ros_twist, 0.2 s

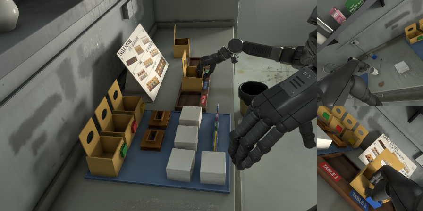R 327 -663 77, 31 -9 -95, 94 -10 32, 1, tips 16 37 124, 21 53 126, 4 52 124, -13 48 122, -28 49 110. L 431 289 474, 0 0 -100, -100 0 0, 96, tips 15 12 123, 21 -106 124, 4 -106 125, -13 -107 122, -28 -104 102. Base. Camera 613 610 793, -3 -83 -56, -99 10 -9

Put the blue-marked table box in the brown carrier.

right_twist: {linear: {x: 0.019, y: -0.007, z: -0.005}, angular: {x: 0.09, y: 0.25, z: 0.00}}
right_gripper: {position: 0.000}
right_thumb: {thumb_x: 0.000, thumb_y: 0.000, thumb_z: 0.000}
right_index: {index_x: 0.000, index_y: 0.000, index_z: 0.000}
right_middle: {middle_x: 0.000, middle_y: 0.000, middle_z: 0.000}
right_ring: {ring_x: 0.000, ring_y: 0.000, ring_z: 0.000}
right_little: {little_x: 0.000, little_y: 0.000, little_z: 0.000}
left_twist: {linear: {x: 0.000, y: 0.000, z: 0.000}, angular: {x: 0.00, y: 0.00, z: 0.00}}
left_gripper: {position: 0.096}
left_thumb: {thumb_x: 0.000, thumb_y: 0.000, thumb_z: 0.000}
left_index: {index_x: 0.000, index_y: 0.000, index_z: 0.000}
left_middle: {middle_x: 0.000, middle_y: 0.000, middle_z: 0.000}
left_ring: {ring_x: 0.000, ring_y: 0.000, ring_z: 0.000}
left_little: {little_x: 0.000, little_y: 0.000, little_z: 0.000}
cmd_vel: {linear: {x: 0.000, y: 0.000}, angular: {z: 0.00}}
